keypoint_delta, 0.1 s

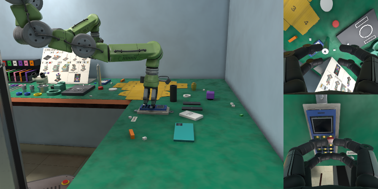R 28 355 1083, -8 100 1, -17 -1 -99, 9, tips 18 -12 131, 18 12 131, -18 6 130, -18 -6 130. L -315 198 1644, 0 100 0, -77 0 -64, 34, tips 18 25 130, 18 -25 131, -18 -25 130, -18 25 131. Base. Camera 398, -1 27 96, 100 3 0

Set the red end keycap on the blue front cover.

R501503499497499493500500510t500504498i500494497m500497498r500503498 L500500500504500503497500497t500500500i500500500m500500500r500500500 B500500500
